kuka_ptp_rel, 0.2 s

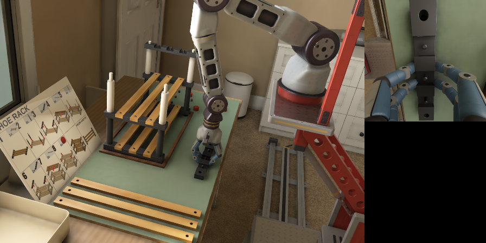R joints -26 65 133 0 -17 26, 460 142 27, 0 0 -100, 100 0 0, 30, tips 19 -23 146, 18 23 146, -18 23 146, -18 -23 146. Torso joints 573. Base. Camera 331 1356 855, 17 -86 -49, -96 -25 11

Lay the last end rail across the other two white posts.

PTP_REL {A1 0.00, A2 -1.44, A3 0.86, A4 0.01, A5 0.57, A6 -0.01}
GRIP(15.0)
